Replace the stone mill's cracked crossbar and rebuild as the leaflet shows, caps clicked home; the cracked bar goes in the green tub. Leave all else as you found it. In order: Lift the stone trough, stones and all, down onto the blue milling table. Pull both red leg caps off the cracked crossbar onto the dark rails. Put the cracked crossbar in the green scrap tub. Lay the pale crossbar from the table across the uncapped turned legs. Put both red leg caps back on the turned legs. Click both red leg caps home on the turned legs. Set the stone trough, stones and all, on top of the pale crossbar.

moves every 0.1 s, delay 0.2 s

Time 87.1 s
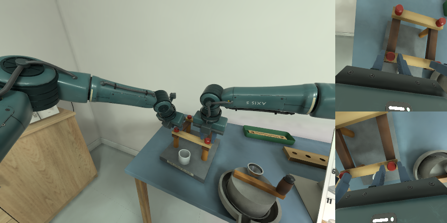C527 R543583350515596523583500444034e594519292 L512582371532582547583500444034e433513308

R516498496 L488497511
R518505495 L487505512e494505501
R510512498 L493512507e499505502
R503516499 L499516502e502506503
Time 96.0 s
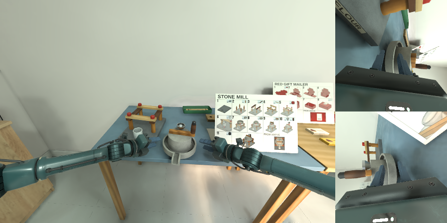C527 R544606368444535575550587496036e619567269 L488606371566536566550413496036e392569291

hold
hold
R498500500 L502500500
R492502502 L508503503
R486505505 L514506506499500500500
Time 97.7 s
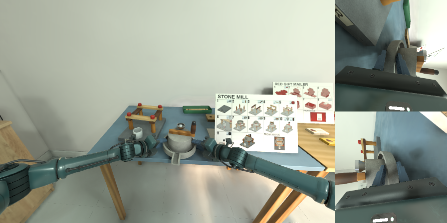C527 R536610371445537575551586495029e613572274 L496610375566536566550414498028e400573296

hold
R498492500 L502492500
R497486500 L503486500
R497477500 L504477500
R497467500 L504467499
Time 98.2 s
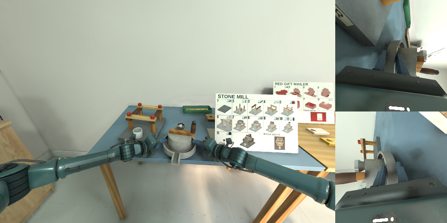C527 R536609371445538574551586494028e613571274 L496609375565538565551414499028e400571296

R497458500503499502500 L504457498
R497451499 L503451498e494472505
R497448499 L503448498e495470505
R497446499 L503446498e497469505
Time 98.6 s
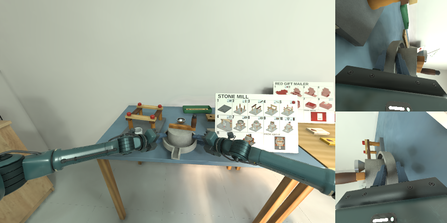C527 R536598371445539574551585493028e616564275 L496598375565539566552414500028e398563298

R497447499 L503447498e496468503
R497447499 L503447498e497468502
R497446499 L503446498e499468502
R497448499e501474502 L503448497e500470501
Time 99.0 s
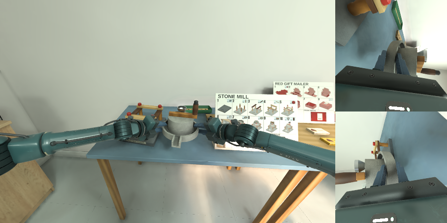C527 R536582371446539574552585493028e617556276 L496582375565539566551414500028e397553299

R497455499e500480501 L503455497e501477500
R497465498e500486501 L503465497e500483499
R497476499503499502500 L504476498e501490500
Le502496501
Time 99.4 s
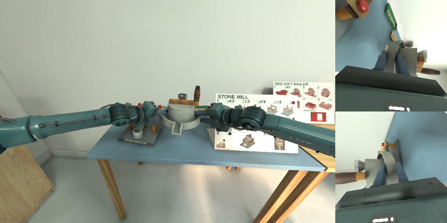C527 R536567371446539574552585493028e618546276 L496567375565539566551414500028e396542299

hold
R496489498
L503488497 B502500500
B509503501
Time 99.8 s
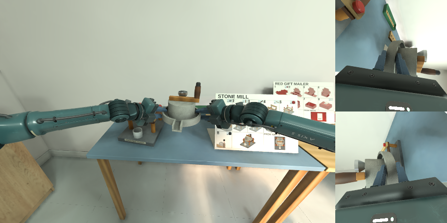C527 R536565371446539574552585493028e618544276 L496565375565538566551414499028e396539299

B523507502
B538511503
B549514503
B551515503
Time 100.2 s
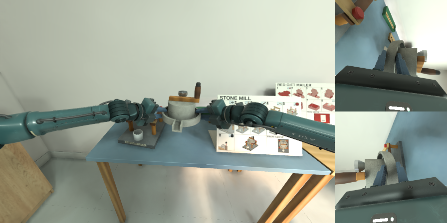C527 R536564371446539574552585493028e619544274 L496565375565538566551414499028e397539297

B547514503
B537511503
B521506502
hold
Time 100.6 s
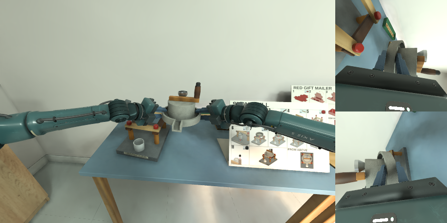C527 R536565371446539574552585493028e618544275 L496565375565539566551414500028e396539298

hold
hold
hold
hold
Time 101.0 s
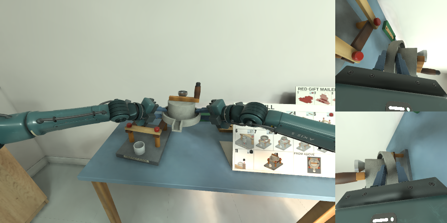C527 R536565371446539574552585493028e618544276 L496565375565538566552414499028e396539299

hold
hold
R495481499 L502481498
R492474500 L499474499
R484472504 L491472503
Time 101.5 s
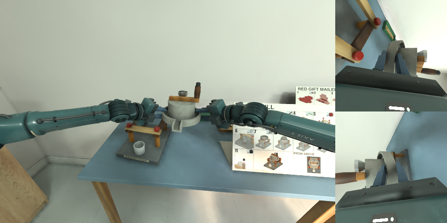C527 R536565371446539574552585493028e618544276 L496565375565538566551414499028e396539299

R474478509 L481478508
R465487515504499503500 L473487514503502498500
R461493517 L468493516e491490490
R459495517 L466495517503501498500e491496491
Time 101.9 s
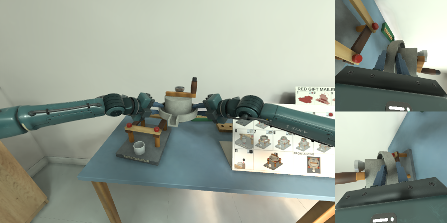C527 R529560375446539574552585493028e612542283 L489560378565539565552414499028e393534296

R458493517504500503500 L466492518504501498500
R458490517 L465489519
R457489517 L465488519
R457488517503499504500 L465486519504500497500
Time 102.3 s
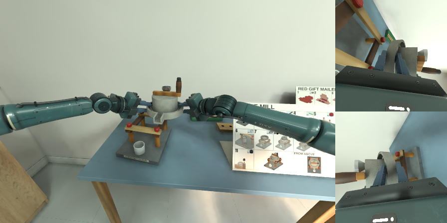C527 R514562383447538576552585494028e598545294 L473563386566539565552415497028e389537292

R460490515 L468488517
R469499511503499504500 L477497513504500497500
R478508507 L486505509
R488513502 L496510503
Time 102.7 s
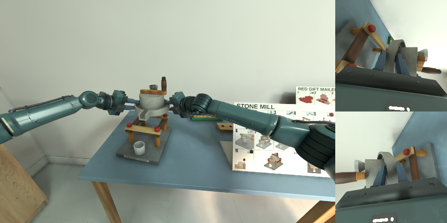C527 R500563390447537576552585495028e586546300 L460563394566538565553415497028e388544291

R494510499 L502508500
R497507497 L505505498
R497504497 L504502499
R496498497 L504496499
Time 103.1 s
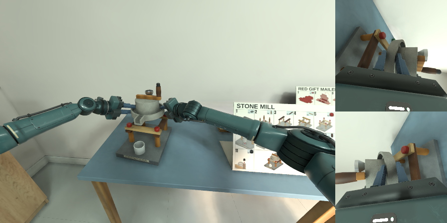C527 R495573393446536576552585496028e581553301 L455573396566538565553415496028e388551291

hold
hold
R495488498503500503500 L502486500503501497500
R494491498502501503500 L501489502503502497500
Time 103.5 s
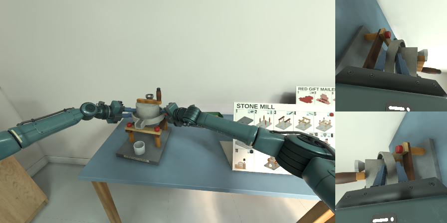C527 R495576393447537576552585495028e581554301 L455576396566538565553415496028e388552291

R494495498502501503500 L502493501e503505503
R496498498 L503496499e501503501
R497500498 L504498498e501505501
R497500498 L504498499e502508501
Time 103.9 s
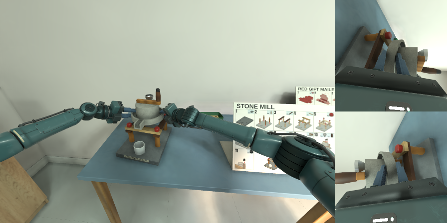C527 R494578393448536577552586495028e580557301 L454578397567538564553415495028e389554292

R496500498 L504497499e502507501
R496497498 L504495499e501505500
R497497498 L504495498e501505501
R497497498 L504495499e501505500
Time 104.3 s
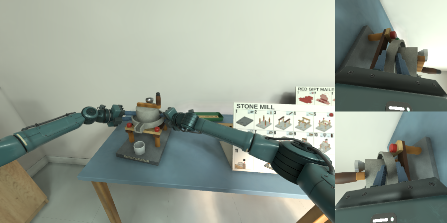C527 R494583393448536577551586495028e579560300 L454583397567538564553415495028e389557292

R497498498 L504496499e502506501
R496500499 L504499499e502508501
R496501499 Le501508499
L504500499
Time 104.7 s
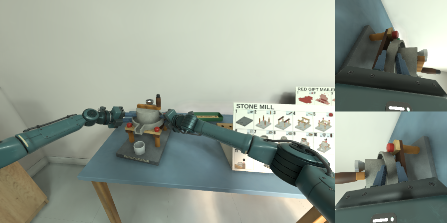C527 R494584393448536577551586495028e579561301 L454584398567537565552415495028e390557292

hold
hold
R498498499 L503497499
R498498500501499502510 L502498499502502498510
R498498500501499502508 L502497499502502498508
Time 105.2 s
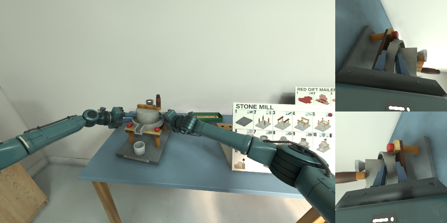C527 R494584393448535578551586495028e579562301 L454584398566537565552415495028e389558292

R500500500501499501500
hold
R501500499 L499499499
R506499496 L494498497
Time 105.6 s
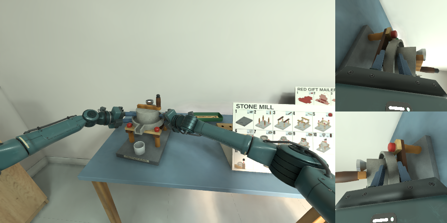C527 R493583393446534577549587497036e579562301 L454584398568535565551414493036e390559292

R512496493 L487496495
R518493489 L482492493
R518490487 L480489491e488491490
R516487489 L483486492e489490490
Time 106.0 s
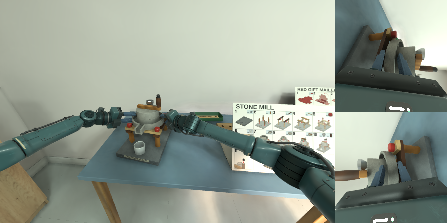C527 R496582391446533577549587497036e584562299 L451583396568534565550414493036e387559289

R511484490 L486484492
R512479484 L484479486
R515475476e525484490 L480474479
R515477476e524486489 L482476479
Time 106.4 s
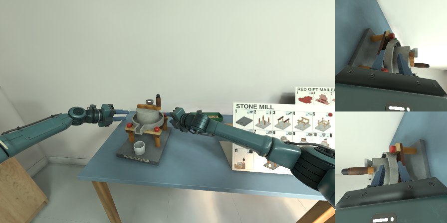C527 R503576386446533577549587497036e592559296 L444576392568534565550414493036e382554284

R510483482 L487482485
R505492492 L493492493
L498497498
R500500500
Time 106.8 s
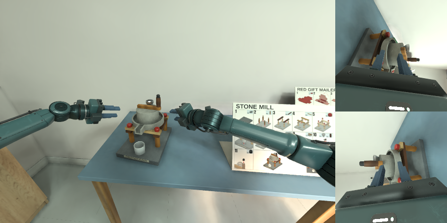C527 R508568377446533578549587497036e600555293 L437568385568534565550414493036e377551278

hold
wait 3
R499500499 L500499499
hold
hold
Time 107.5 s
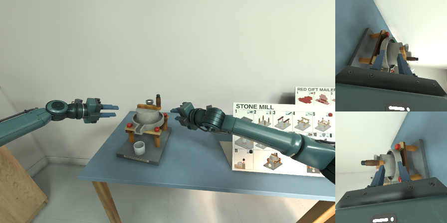C527 R508568377446533577549587497036e600555293 L437567385568534565550414493036e377551277

hold
hold
hold
hold
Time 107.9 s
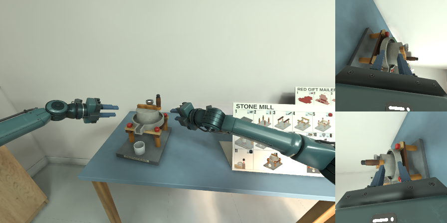C527 R508568377446533577549587497036e600555293 L437567385568534565550414493036e377551277

hold
hold
hold
hold
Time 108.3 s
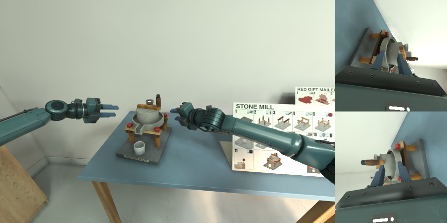C527 R508568377446533577549587497036e600555293 L437567385568534565550414493036e377551277

done
